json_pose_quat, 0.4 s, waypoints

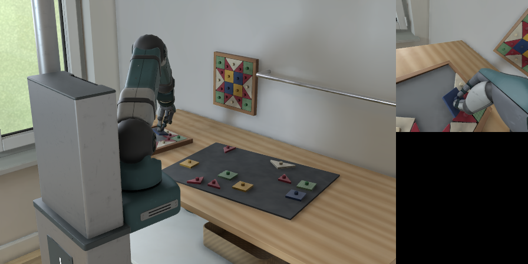R 534 530 60, -23 18 -95, 91 37 -15, 0, tips 15 36 124, 16 59 125, 7 44 69. Base. Camera -555 -965 710, 61 71 -34, 76 -65 0
{"arm": {"position": [0.534, 0.530, 0.060], "rotation": [0.150, -0.559, -0.815, -0.010], "gripper": 0.000, "thumb": [0.015, 0.036, 0.124], "index": [0.016, 0.059, 0.125], "middle": [0.007, 0.044, 0.069]}, "base": [0.000, 0.000, 0.000]}

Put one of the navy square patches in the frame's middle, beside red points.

{"arm": {"position": [0.536, 0.528, 0.044], "rotation": [0.163, -0.573, -0.803, -0.009], "thumb": [0.015, 0.040, 0.123], "index": [0.016, 0.056, 0.124]}}
